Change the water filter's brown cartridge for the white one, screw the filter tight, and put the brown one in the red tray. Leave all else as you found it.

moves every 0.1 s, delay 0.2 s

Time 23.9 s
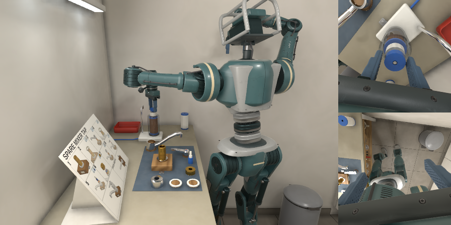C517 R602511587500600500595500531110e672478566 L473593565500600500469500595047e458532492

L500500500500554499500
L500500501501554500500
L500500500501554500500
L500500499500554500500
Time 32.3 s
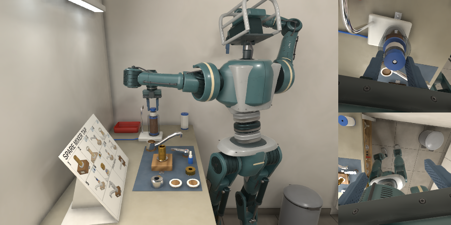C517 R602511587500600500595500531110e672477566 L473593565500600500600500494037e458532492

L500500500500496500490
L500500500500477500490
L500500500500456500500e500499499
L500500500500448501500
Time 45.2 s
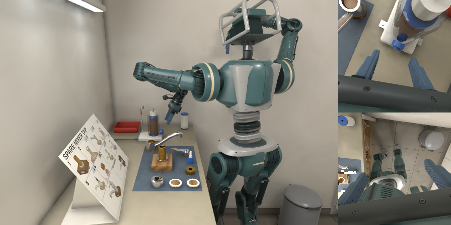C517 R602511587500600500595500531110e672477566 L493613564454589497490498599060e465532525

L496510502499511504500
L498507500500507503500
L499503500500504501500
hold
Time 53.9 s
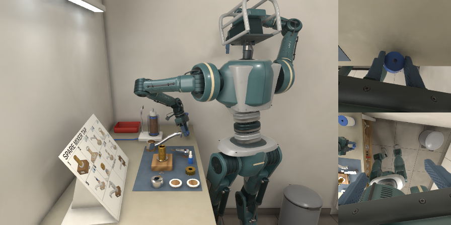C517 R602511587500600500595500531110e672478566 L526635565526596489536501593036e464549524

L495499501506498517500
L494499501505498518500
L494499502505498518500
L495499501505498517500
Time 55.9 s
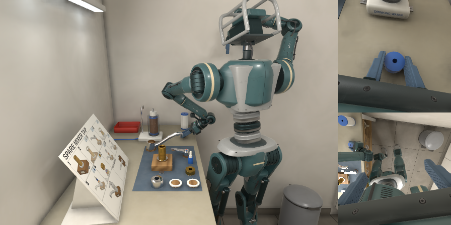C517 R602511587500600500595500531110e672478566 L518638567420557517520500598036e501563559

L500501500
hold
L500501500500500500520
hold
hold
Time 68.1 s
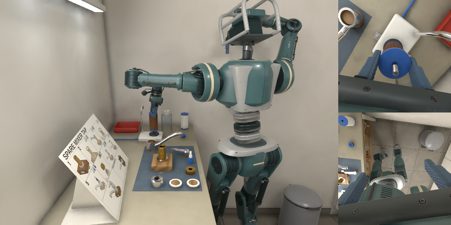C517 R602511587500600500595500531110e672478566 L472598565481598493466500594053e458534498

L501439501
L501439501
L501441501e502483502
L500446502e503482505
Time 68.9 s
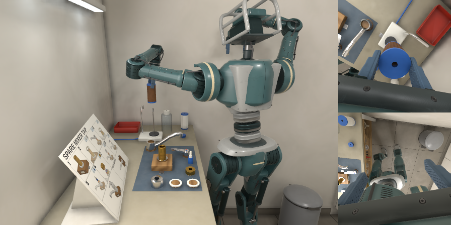C517 R602511587500600500595500531110e672477566 L468555568481598493466500594053e460522502

L457503531e505496524
L456501532e507496528
L455502533e510496532
L455504532e514496537
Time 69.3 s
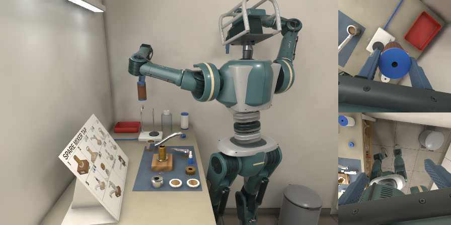C517 R602511587500600501595500531110e672477566 L450555581481598493466500594053e462520512

L459508529e516500538
L463512527
L469525522
L477540517
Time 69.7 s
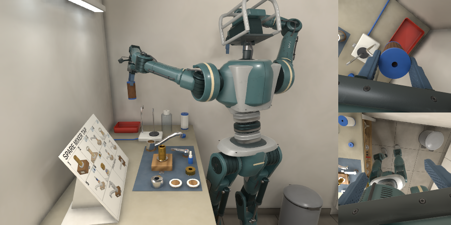C517 R602511587500600501595500531110e672478566 L431559596481598493466500594053e470520530

L485550510
L493555504
L498554500
L500552499
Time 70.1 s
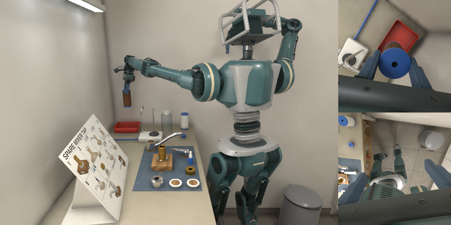C517 R602511587500600500595500531110e672478566 L426578599481598493466500594053e472529538

L501543499
L500531500
L500517500
hold
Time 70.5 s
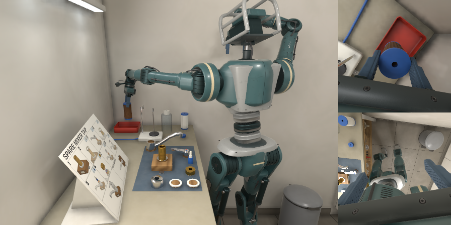C517 R602511587500600500595500531110e672478566 L425597599480598493466500594053e471538537

hold
hold
hold
L500508500
L500517500
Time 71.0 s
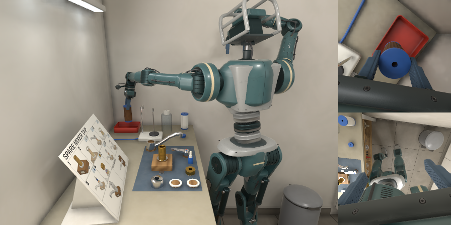C517 R602511587500600500595500531110e672478566 L426599599481598493466500594053e471539537

L500524500
L500529500
L500527500
L500521500
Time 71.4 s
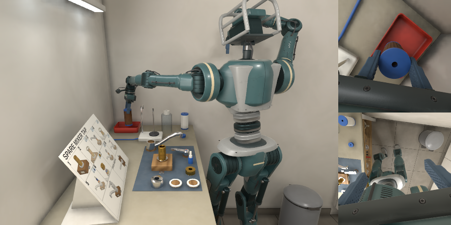C517 R602511587500600500595500531110e672478566 L425609599481598493466500594053e472544538

L500514500
L500509500
L500504500
hold
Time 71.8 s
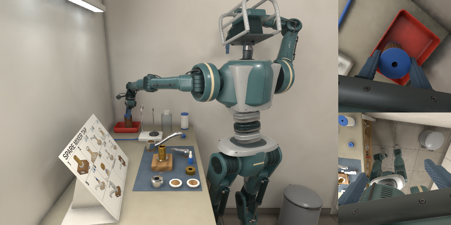C517 R602511587500600500595500531110e672478566 L425616599481598493466500594053e474548540

hold
hold
L500502500500500500519
L500501500
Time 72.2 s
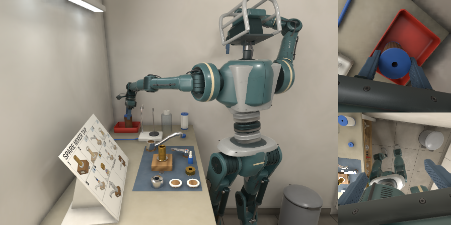C517 R602511587500600500595500531110e672478566 L425616599480598493466500594053e474548540

hold
hold
hold
hold
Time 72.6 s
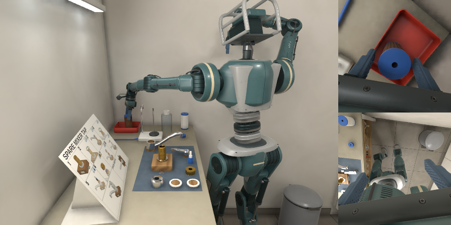C517 R602511587500600500595500531110e672478566 L425616599480598493466500594072e474548540

L500489500
L500477500
L500465500
L501456500
L504453500500502500500
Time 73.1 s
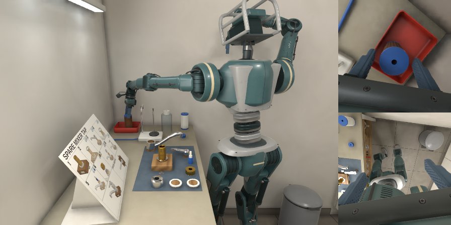C517 R602511587500600500595500531110e672478566 L425610599480598493466500594072e472543538

L510454501500505500500
L521466501500509499500
L532478502500513499503
L538490502500516500500
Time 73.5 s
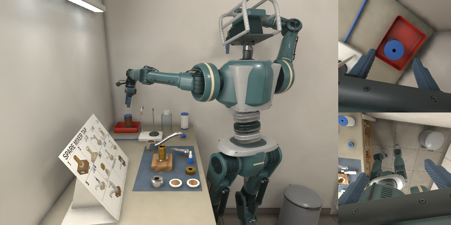C517 R602511587500600500595500531110e672478566 L429589600480598494471500596072e468533532

L542497502500517500500e493492485
L542500502500517499500
L544500503500518499500
L543501502500518500500
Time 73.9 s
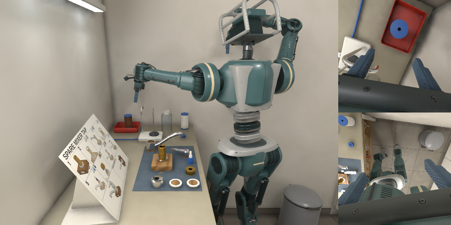C517 R602511587500600500595500531110e672477566 L446585600479598500495499600075e465530525

L543500502500517500504
L543500503499517499500
L543500503499518499504
L543501502500518499500
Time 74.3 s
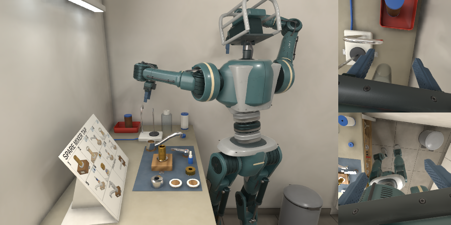C517 R602511587500600500595500531110e672477566 L465585601479598505522500597079e465529524

L542500502500517499500
L542500502500517500500e505495509
L543500502500518500503
L543500502500517499500
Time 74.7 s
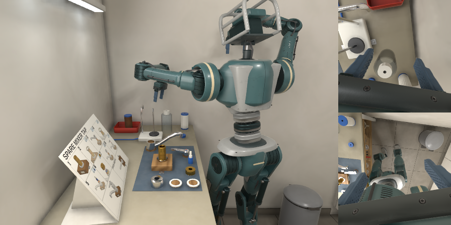C517 R602511587500600500595500531110e672477566 L484585602481598510548500588079e466528527

L543501502500517499500
L542500502500517500500
L542501502500518500500
L539505502500518499500
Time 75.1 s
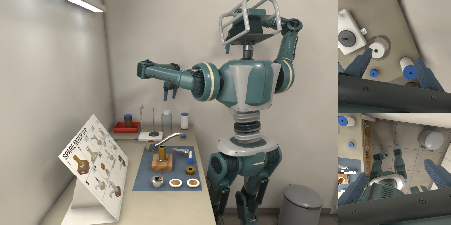C517 R602511587500600500595500531110e672477566 L504586603485598515570500572082e470527533

L534509502500517499503
L527515502500517500500
L521522501500518500500e506506509
L514528500500517499500
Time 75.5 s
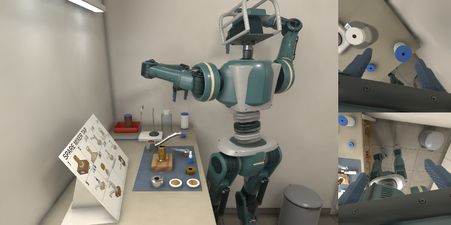C517 R602511587500600500595500531110e672477566 L520588603489598518587500550085e474529540

L507530500500515500500
L503526500500512500500
L501518500500508500500
L500509500
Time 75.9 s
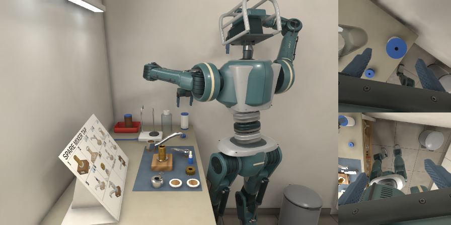C517 R602511587500600500595500531110e672478566 L525601603494598520596501527085e475534542

L500502500500501500500
L500500500
hold
L500501501500500500495
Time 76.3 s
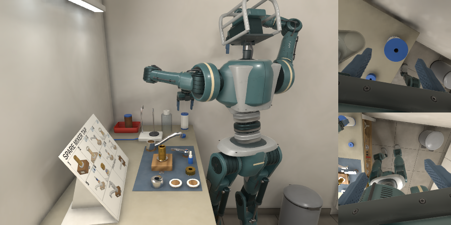C517 R602511587500600500595500531110e672478566 L526604603495598520598500522085e475535542

L500508502
L500516504500500500488
L499522506
L499525507500500500496
L500522506
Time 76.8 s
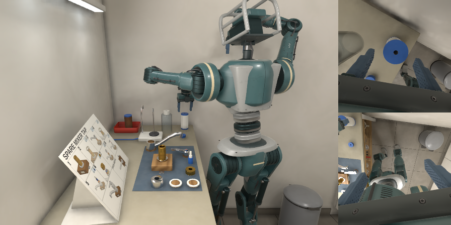C517 R602511587500600500595500531110e672478566 L526609605495598520598500522073e476539543

L499516505
L499508503
hold
hold
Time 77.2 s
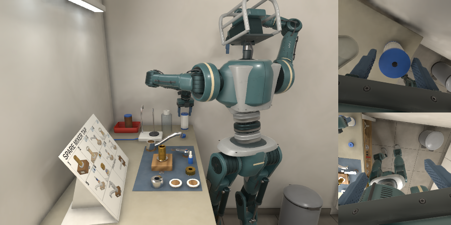C517 R602511587500600500595500531110e672478566 L525617607495598520598500522068e477542545

L500500499500499500460
L500500500500499500460
L500500500500500500460
L500500500500501500460
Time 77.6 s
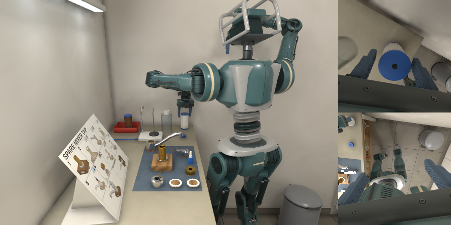C517 R602511587500600500595500531110e672478566 L525618607495598520597500522059e477542545

L500500500500500500490
L500500500500500500490
L500500500500500500490
hold
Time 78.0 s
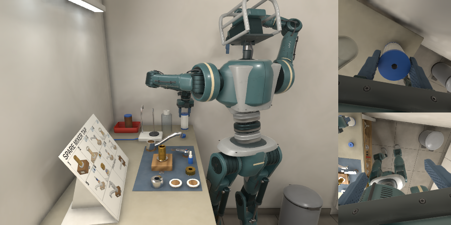C517 R602511587500600500595500531110e672478566 L525618607495598520597500522053e477542545

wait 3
L500490500
L500478500
L500465500
L500456500
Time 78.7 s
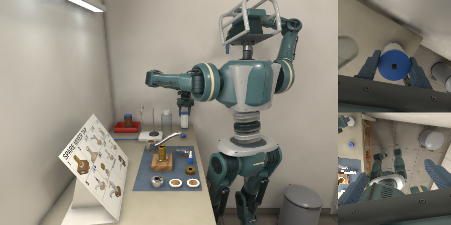C517 R602511587500600500595500531110e672478566 L525613607495598520598500522053e477540544

L501450501
L501450501e499473495
L500449501
L500450500500500500500
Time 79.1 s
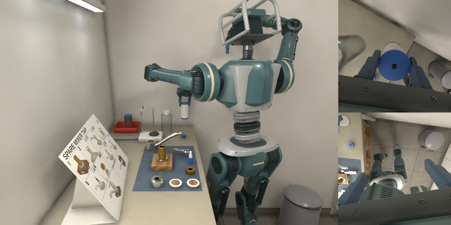C517 R602511587500600500595500531110e672478566 L525592607495598520598500522053e476530542

L499449500
L497452498500499500500
L490460493500496500500
L481470487500492500500
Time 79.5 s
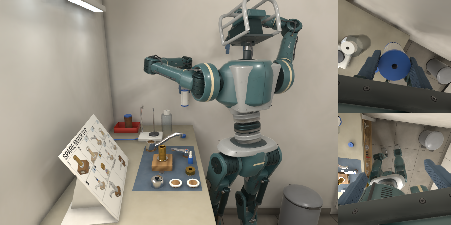C517 R602511587500600500595500531110e672478566 L525570607495598520597500523053e477521540

L471484479500488500500
L463494473500485500500
L459500471500484500500e479503464
L458501470500483500500e481503462
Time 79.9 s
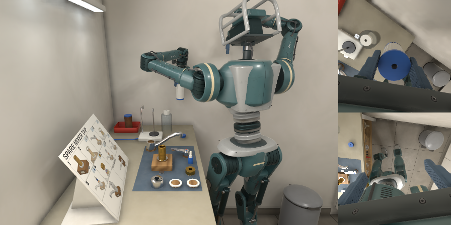C517 R602511587500600500595500531110e672478566 L512561598492598520592500539053e470519529

L459501470499483500500
L459501470499483500500
L461501471500484501500
L465501474500486501500
